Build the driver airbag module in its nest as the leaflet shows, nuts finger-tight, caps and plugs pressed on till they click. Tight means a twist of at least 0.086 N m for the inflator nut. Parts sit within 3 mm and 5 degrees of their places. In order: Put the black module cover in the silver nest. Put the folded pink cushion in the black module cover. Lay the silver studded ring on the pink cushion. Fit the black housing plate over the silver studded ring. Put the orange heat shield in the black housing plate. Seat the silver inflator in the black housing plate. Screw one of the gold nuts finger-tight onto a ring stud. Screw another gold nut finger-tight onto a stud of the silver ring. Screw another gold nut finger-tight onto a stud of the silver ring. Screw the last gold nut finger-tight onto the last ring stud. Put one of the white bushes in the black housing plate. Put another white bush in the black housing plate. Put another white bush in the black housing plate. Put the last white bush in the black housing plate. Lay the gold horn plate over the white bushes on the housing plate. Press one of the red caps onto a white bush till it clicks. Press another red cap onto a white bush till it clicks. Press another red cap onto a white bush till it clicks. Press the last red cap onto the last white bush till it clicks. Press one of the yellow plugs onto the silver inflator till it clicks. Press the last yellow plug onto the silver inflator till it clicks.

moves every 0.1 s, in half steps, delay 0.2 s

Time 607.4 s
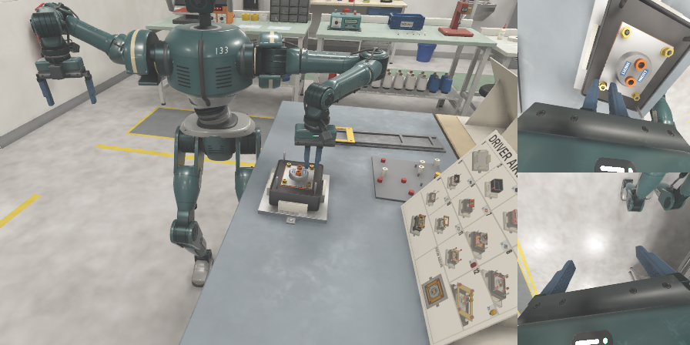C534 R359594482500600500599500515110e327546550 L538632455500600500400500508018e588571512

L500500500500378500500
L500500500502378501500
L500500500500380503500e499496502
L500498500499386502500
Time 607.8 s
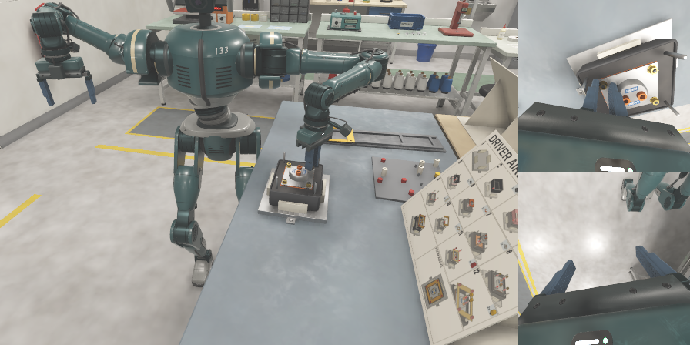C534 R359594482500600500599500515110e327546550 L538632455500600500438500421018e588572512

L500498500500428500500
hold
L500500500500496500500
hold
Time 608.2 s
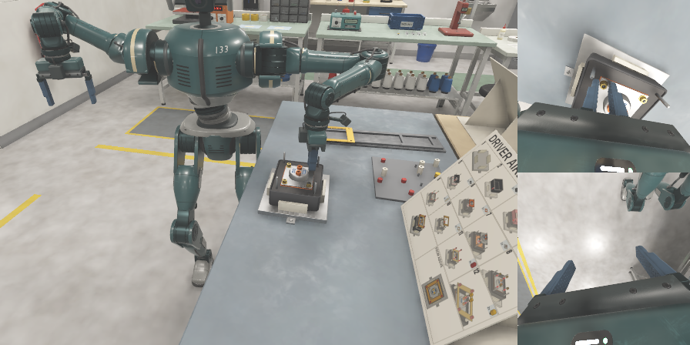C534 R359594482500600500599500515110e327546550 L538632455500600500498500400018e588572512

hold
hold
L500500500500500500482
hold
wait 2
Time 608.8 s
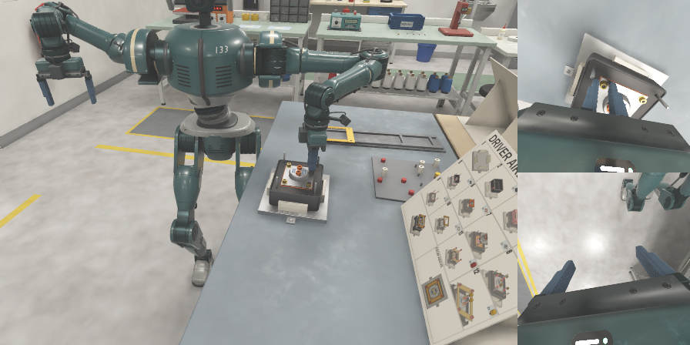C534 R359594482500600500599500515110e327546550 L538632455500600500499500400018e588572512

hold
hold
L500500500500526500500
L500500500501572498500
L500500500501608498500
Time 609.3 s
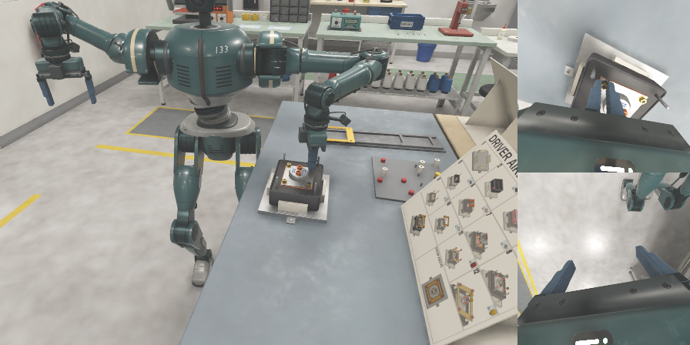C534 R359594482500600500599500515110e327546550 L538632455500600500499500400010e588572512

L500500500500620500500
L500500497500620500500
Re502500501 L500500497498620499500e498494499
L500500497498622499500
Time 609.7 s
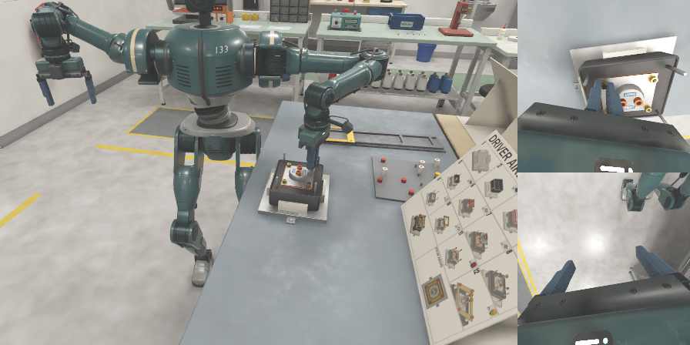C534 R359594482500600500599500515110e327546550 L538632455500600500438500422010e588572512

L498500499498624499500
L498500499500622500500
L498500499500620500500
L498500499500622500500
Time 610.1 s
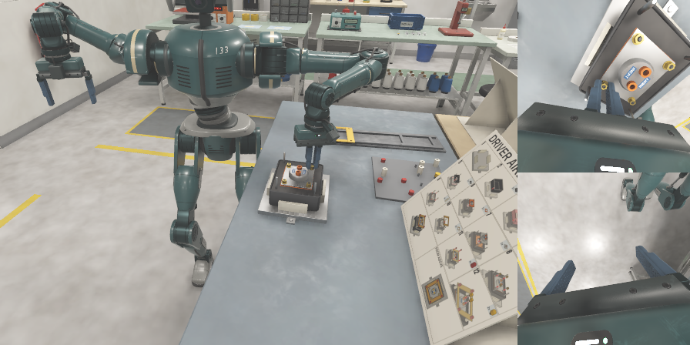C534 R359594482500600500599500515110e327546550 L539632455500600500400500498010e588571512

L498500499500624500500
L498500499500622500500
L498500499498622499500
Re500500500 L498500499498622499500e500494500
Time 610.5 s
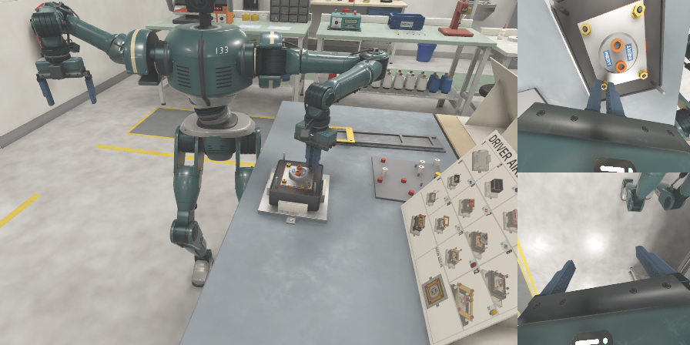C534 R359594482500600500599500515110e327546550 L539632455500600500434500575010e588572512

L497500500500622500500
L497500500501622498500
L499500502501622498500
L499500502500622500500
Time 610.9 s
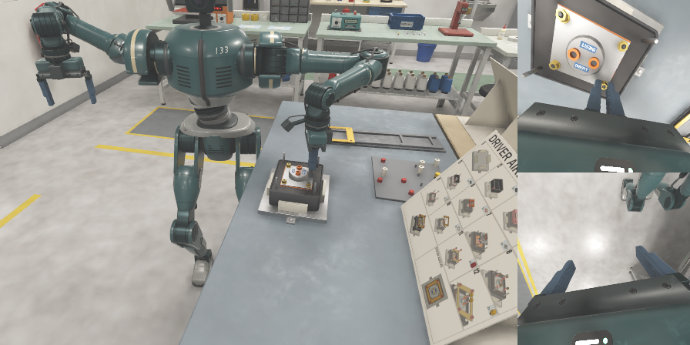C534 R359594482500600500599500515110e327546550 L539632455500600500514500599010e588571512

L499500502500620500500
L499500502500622500500
L499500502501622498500
L502500501501622498500e497496500
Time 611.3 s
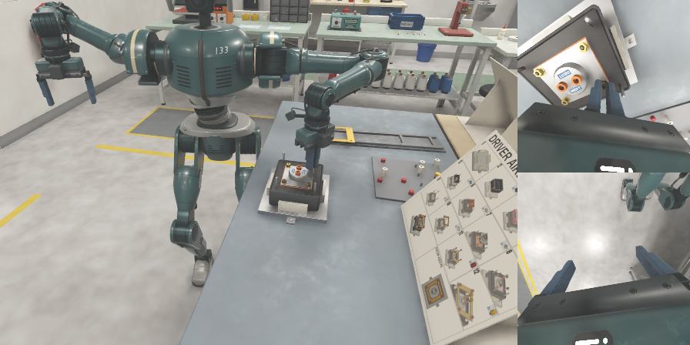C534 R359594482500600500599500515110e327546550 L538632455500600500585500553010e588572512

L502500501501622498500
L502500501500596500500
L502500501500548500500
hold
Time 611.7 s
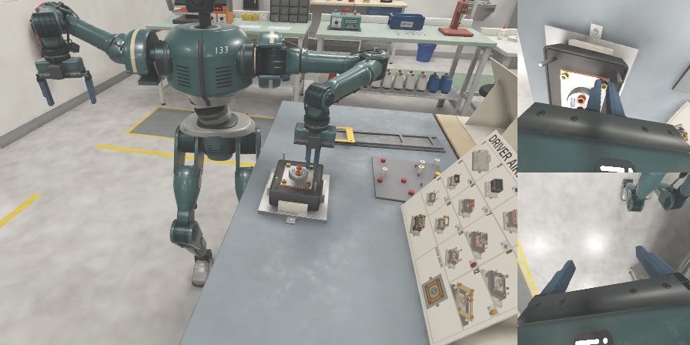C534 R359594482500600500599500515110e327546550 L538632455500600500595500468010e588571512

hold
L502500501500500497510
L502500501500500497508
hold
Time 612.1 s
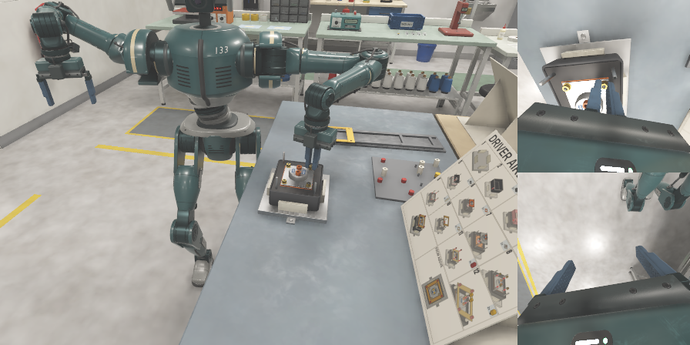C534 R359594482500600500599500515110e327546550 L538632455499600500586501449010e588572512

hold
L500500500500492500500
L500500500499452502500
L500500500500406503500
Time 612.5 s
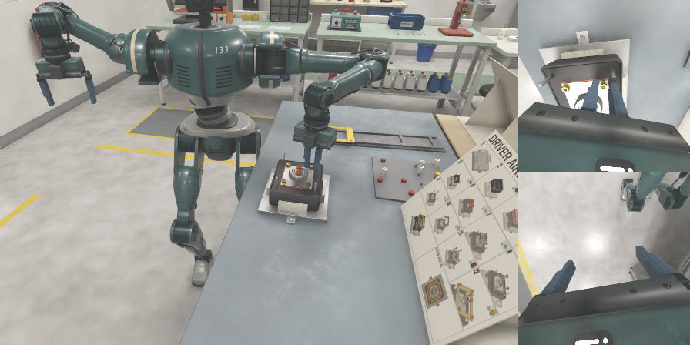C534 R359594482500600500599500515110e327546550 L538632455500600500586500449018e588572512

L500500500500384503500
L500500500500380500500
Re500502500 L500500500500380500500e500494497
L498500499500378500500
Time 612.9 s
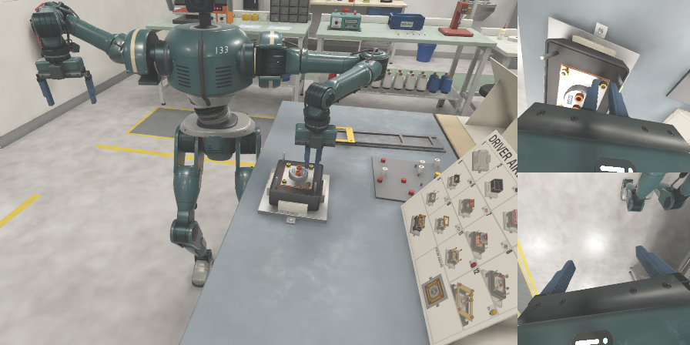C534 R359594482500600500599500515110e327546550 L538632455500600500600500501018e588572512

L498498499499378502500
L500500500499378502500
L502500501499378502500
L502500501500378503500
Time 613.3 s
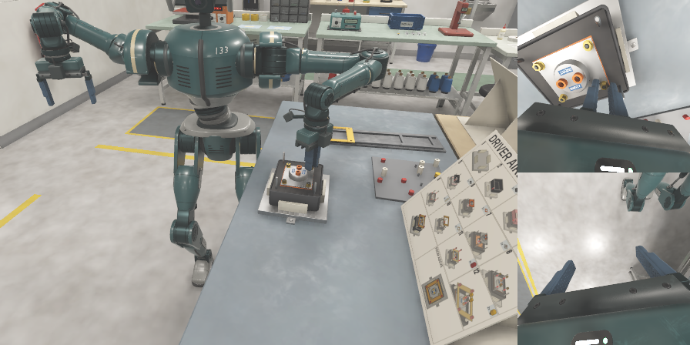C534 R359594482500600500599500515110e327546550 L538632455500600500564500577018e588571512

L500500500500380503500
L500500500500380500500
Re500500500 L500500500500378500500e500494497
L500500500500380500500
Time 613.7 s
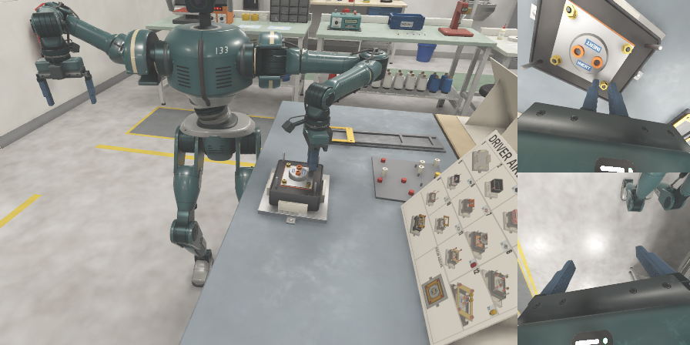C534 R359594482500600500599500515110e327546550 L538632455499600500482500598018e588572512

L498500499499380502500
L500500500499378502500
L500500500499378502500
L500500500502378501500
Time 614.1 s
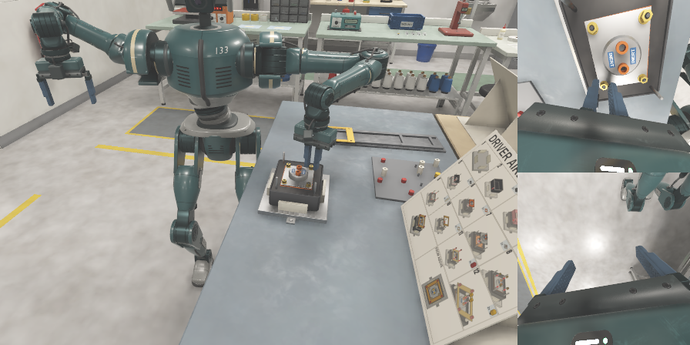C534 R359594482500600500599500515110e327546550 L538632455500600500413500549018e588571512

L500500500502378501500
L500500500500380500500
L500500500500378500500e499496502
L500500500499378502500
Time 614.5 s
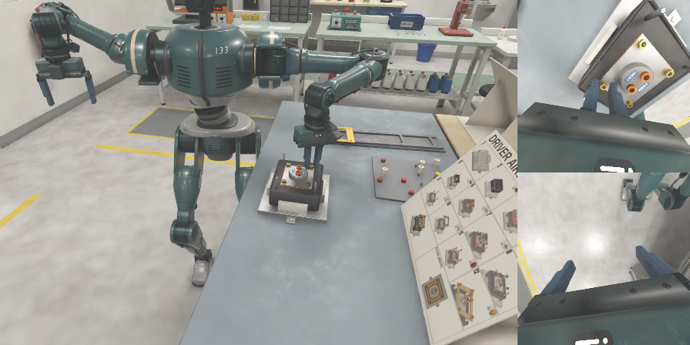C534 R359594482500600500599500515110e327546550 L538632455500600500406500465018e588572512

L500500500499378502500
L500502500502388501500
L500500500502426501500
L500500500500470500500
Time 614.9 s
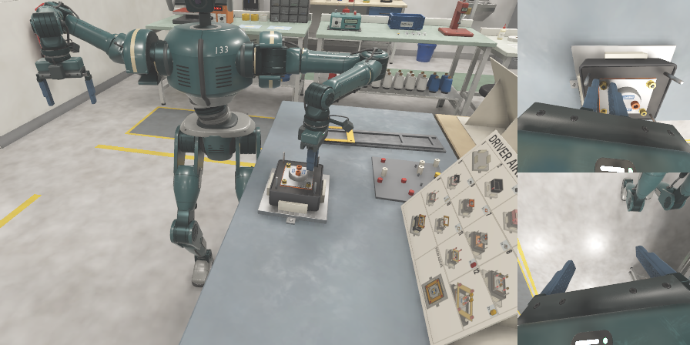C534 R359594482500600500599500515110e327546550 L538632455500600500466500406018e588572512

hold
hold
L500500500500502500482
hold
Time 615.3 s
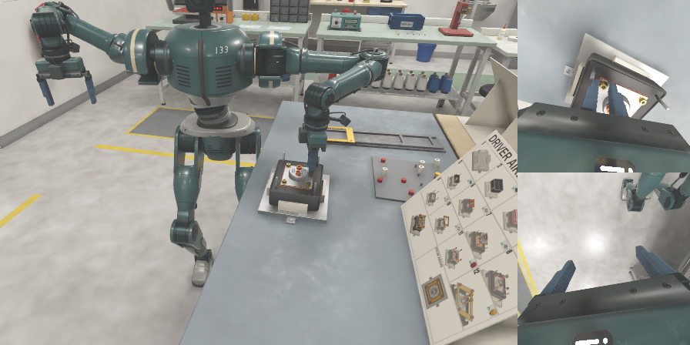C534 R359594482500600500599500515110e327546550 L538632455500600500499500400018e588572512

L500500500500500500500
hold
L500500500500508500500
L500500500500548500500
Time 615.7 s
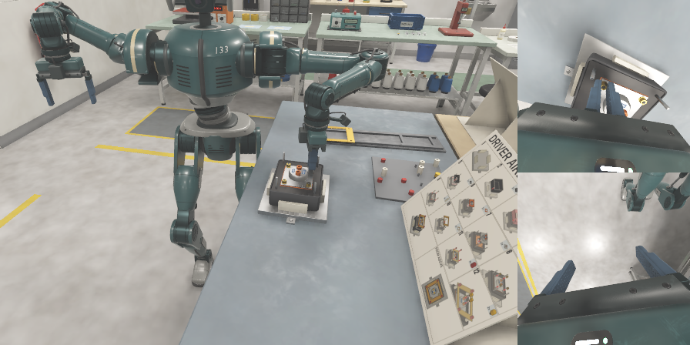C534 R359594482500600500599500515110e327546550 L538632455500600500498500400010e588572512

L500500500500592500500
Re500502500 L500500500501616498500e498494499
L500500500501622498500
L500500500498622499500
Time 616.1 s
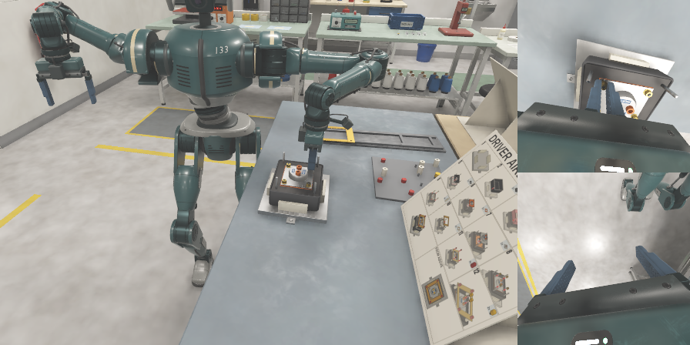C534 R359594482500600500599500515110e327546550 L538632455500600500466500406010e588572512

L500500500500622500500
L500500500500620500500
L500500500501622498500
L500500500498622499500
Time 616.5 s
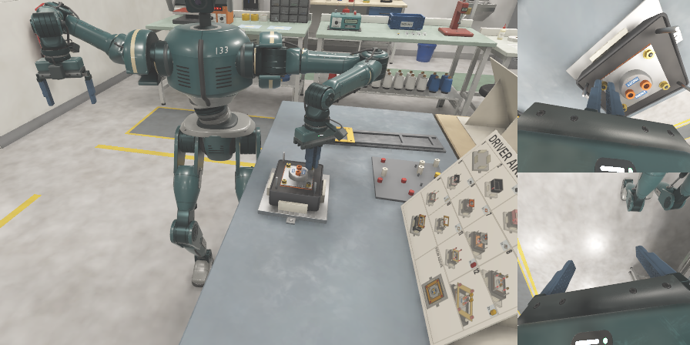C534 R359594482500600500599500515110e327546550 L538632455500600500411500455010e588572512

L502500501498620499500
Re500500500 L502500501498620499500e500494500
L502500501501622498500
L502500501501622498500
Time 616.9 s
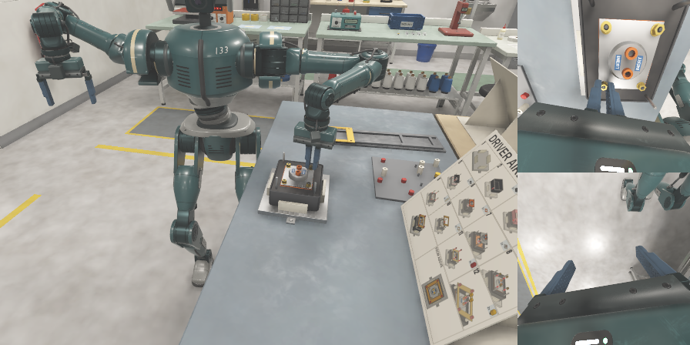C534 R359594482500600500599500515110e327546550 L538632455500600500408500540010e588572512

L502500501500622497500
L503500500500620497500
L503500500500620497500
L501500498501622498500
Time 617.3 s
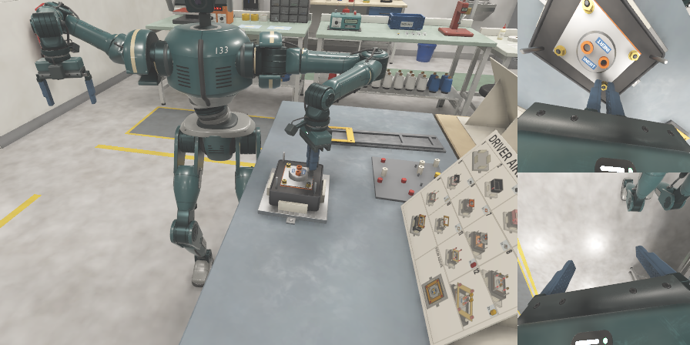C534 R359594482500600500599500515110e327546550 L538632455500600500483500598010e588572512

L500500500500622500500
L500500500500622500500
Re500500500 L500500500498620499500e500494500
L500500500500622497500
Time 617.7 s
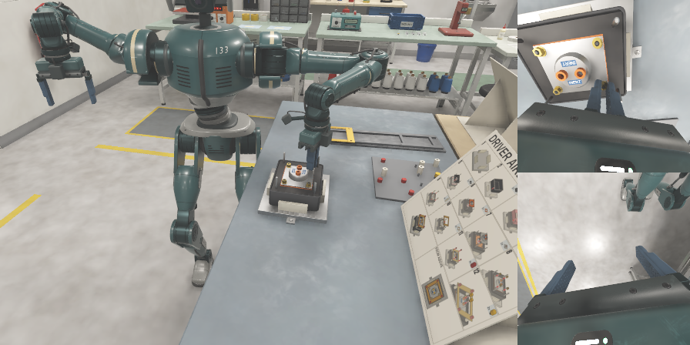C534 R359594482500600500599500515110e327546550 L538633455500600500564500577010e588572512

L500500500500622497500
L500500500501622498500
L500500500500614500500
L500500500500574500500
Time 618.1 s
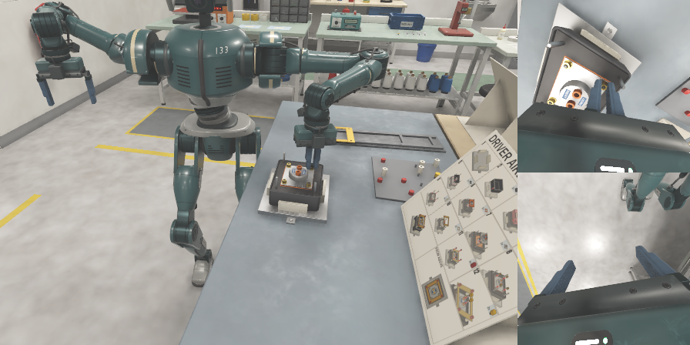C534 R359594482500600500599500515110e327546550 L539633455500600500600500501010e588571512

L500500500500528500500
hold
hold
L500500500500500500510
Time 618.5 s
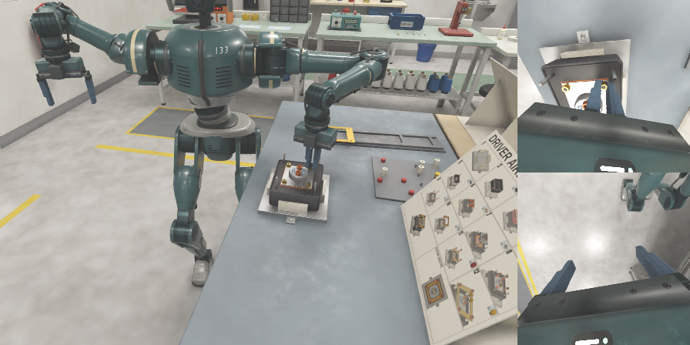C534 R359594482500600500599500515110e327546550 L539633455500600500586500449010e588572512

L500500500500500500508
hold
hold
L500500500500492500500
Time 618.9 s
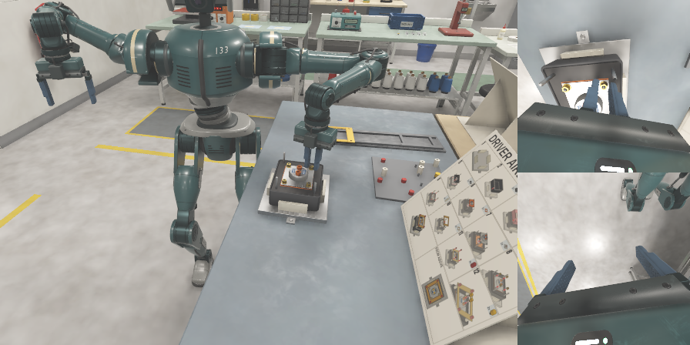C534 R359594482500600500599500515110e327546550 L539633455500600500586500449018e588572512

L500500500500452500500
L500500500500408500500
L500500500500384500500
L500500500500378500500e498496499
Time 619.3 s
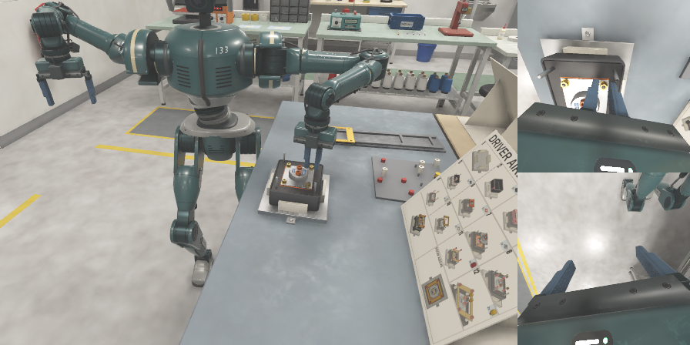C534 R359594482500600500599500515110e327546550 L539633455500600500595500469018e588572512

Re498504499 L500500500500378503500
L500500500499378502500
L500500500499378502500
L500500500500380500500e498494499
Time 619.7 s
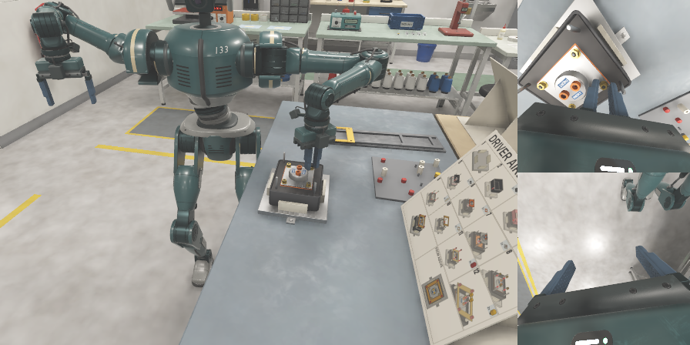C534 R359594482500600500599500515110e327546550 L539633455500600500585500553018e588572512

L500500500500380503500
L498500499499378502500
L500500500499378502500
L500500500500380500500
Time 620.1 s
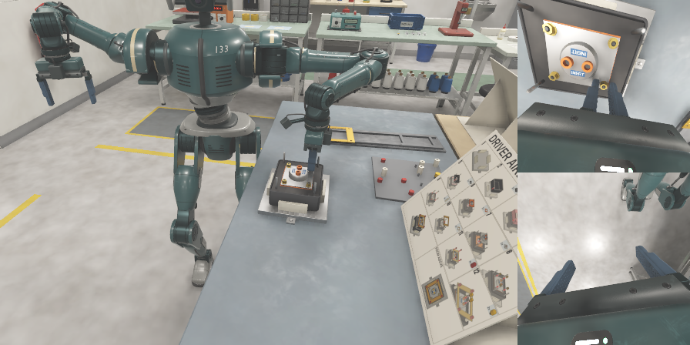C534 R359594482500600500599500515110e327546550 L539633455500600500514500599018e588571512

L500500500502380501500
L500500500500378503500
L500500500499378502500
Re502500501 L500500500500378500500e500494500
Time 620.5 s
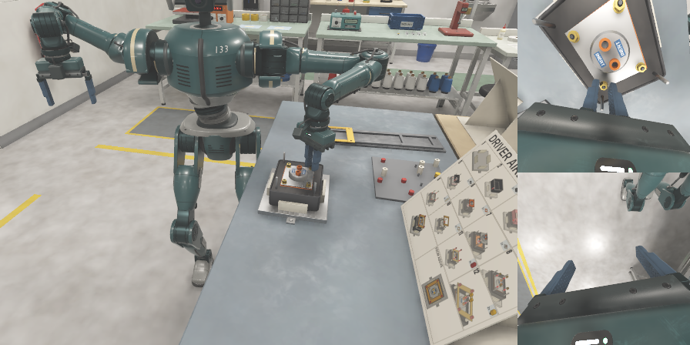C534 R359594482500600500599500515110e327546550 L538633455500600500434500575018e588572512

L500500500500378500500
L500498500500378500500
L500500503500380500500
L500500500499378502500
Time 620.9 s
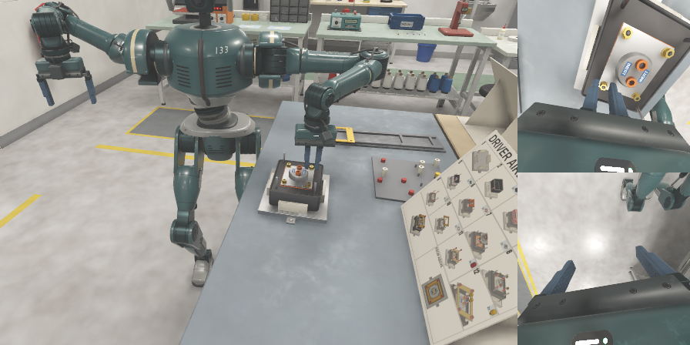C534 R359594482500600500599500515110e327546550 L538632455500600500400500497018e588571512

L500500500499380502500
L500500500500378503500
L500500500502378501500
Re501500498 L500502500500388500500e500494497
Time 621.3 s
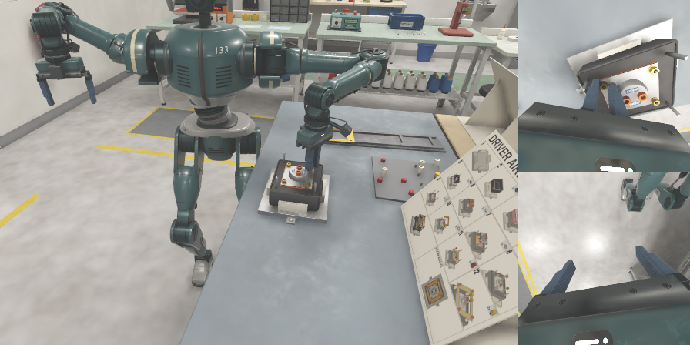C534 R359594482500600500599500515110e327546550 L538632455500600500438500421018e588572512

L498500499500428500500
L500498500500472500500
L500500500
L500500500500500500500
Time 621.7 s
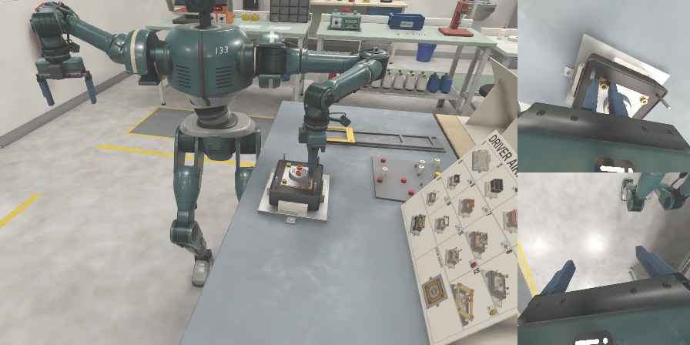C534 R359594482500600500599500515110e327546550 L538632455500600500498500400018e588571512

hold
L500500500
L500500500500500500482
hold
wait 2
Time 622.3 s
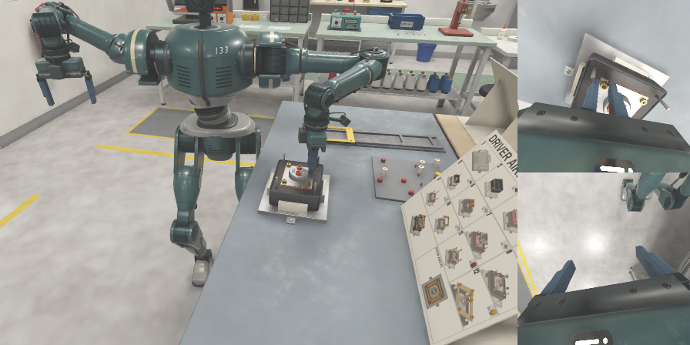C534 R359594482500600500599500515110e328546550 L538632455500600500499500400015e588571512

L500500500500508500500
L500500500500548500500
L500500500500592500500
L500500500500616500500
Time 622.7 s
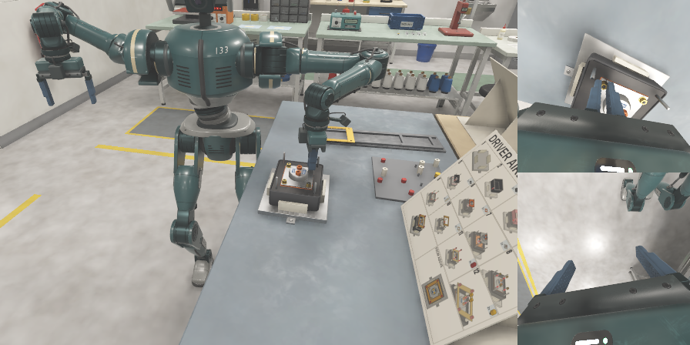C534 R359594482500600500599500515110e328546550 L538632455500600500497500400010e588571512

L500500500500622500500
L500500500500624497500
L500500500500622497500
L501500498500622500500
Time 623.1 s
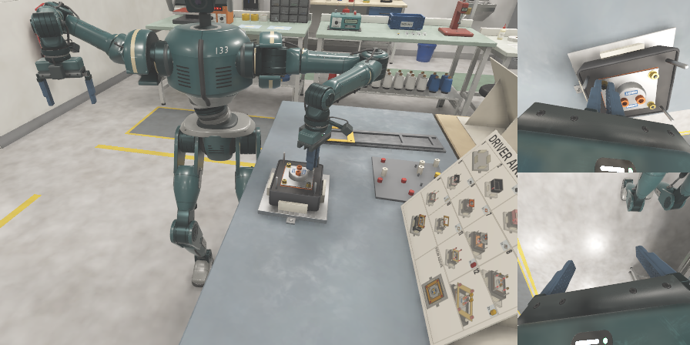C534 R359594482500600500599500515110e328546550 L538632455500600500430500429010e588572512

L501500498500622500500e499496502
Re498504499 L500500500500622500500
L500500500498620499500
L500500500498620499500e499498502
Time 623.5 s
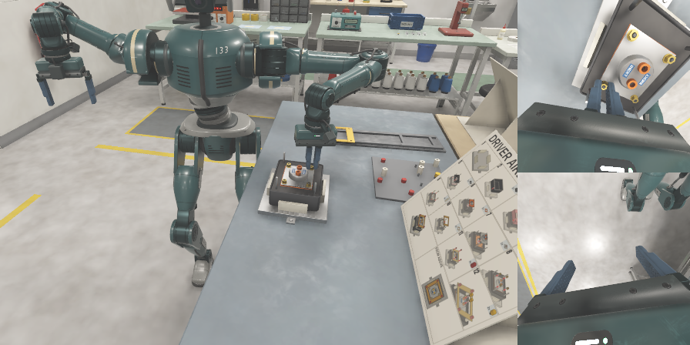C534 R359594482500600500599500515110e327546550 L539633455500600500400500508010e588572512

L500500500500622497500
L500500500501622498500
L500500500501622498500
L500500500500622500500
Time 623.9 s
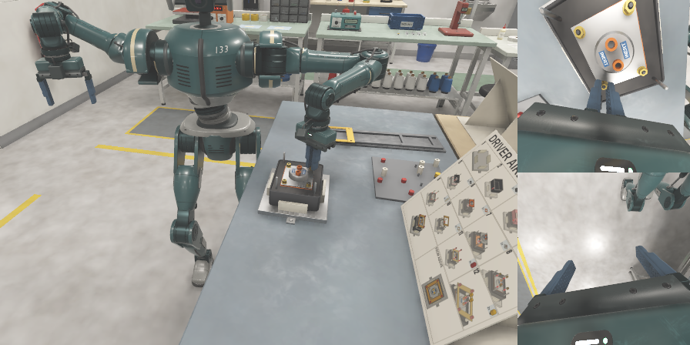C534 R359594482500600500599500515110e327546550 L539633455500600500442500581010e588571512

L500500500500620500500
L500500500500622500500
L500500500501622498500
Re502500501 L500500500500620497500e500494497
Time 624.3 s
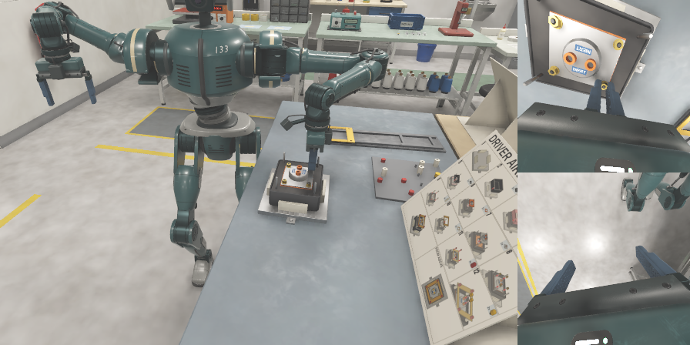C534 R359594482500600500599500515110e327546550 L539633455500600500514500599010e588572512

L500500500500622497500
L500500500500620500500
L500500500501622498500
L500500500501622498500
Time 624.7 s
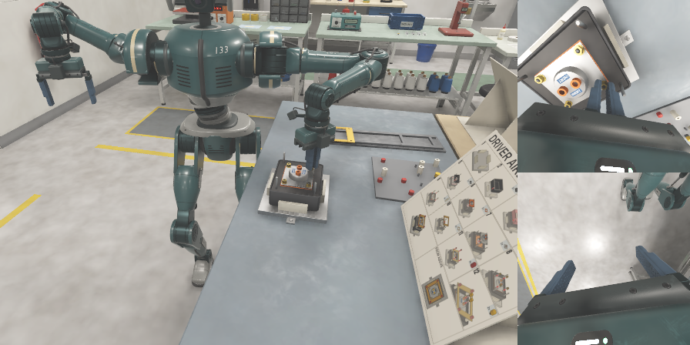C534 R359594482500600500599500515110e327546550 L539633455500600500590500543010e588571512

L500500500501614498500
L500500500500574500500
L500500500500528500500
hold
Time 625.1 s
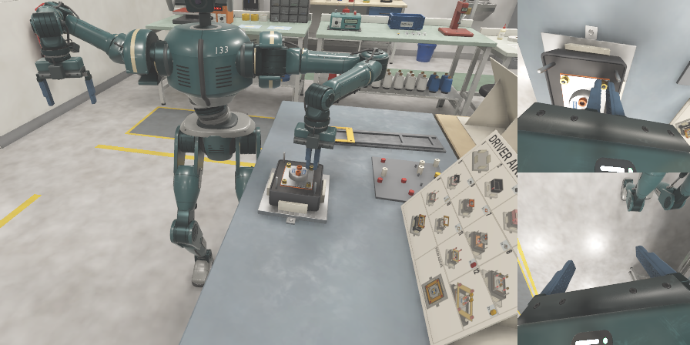C534 R359594482500600500599500515110e327546550 L538633455500600500592500460010e588572512

hold
L500500500500500500510
L500500500500500500508
hold
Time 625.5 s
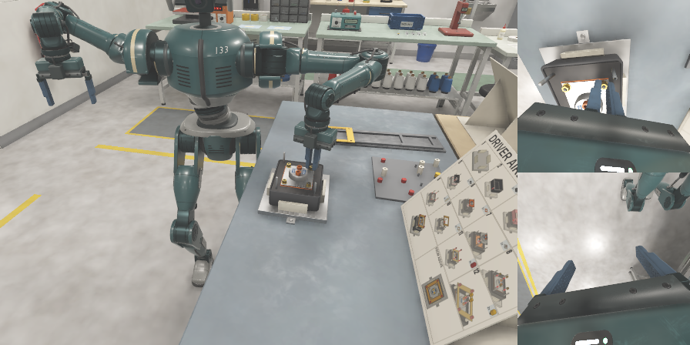C534 R359594482500600500599500515110e327546550 L538633455500600500586500449010e588572512

hold
L502500501500492500500
L502500501500452500500
L500500500500408500500
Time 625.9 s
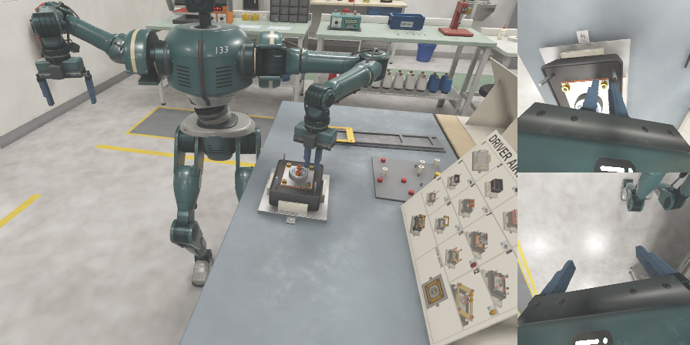C534 R359594482500600500599500515110e327546550 L538633455500600500586500449018e588572512

Re501500498 L500500500500384500500e498494499
L500500500499378502500
L498500499499378502500
L499502502500378500500
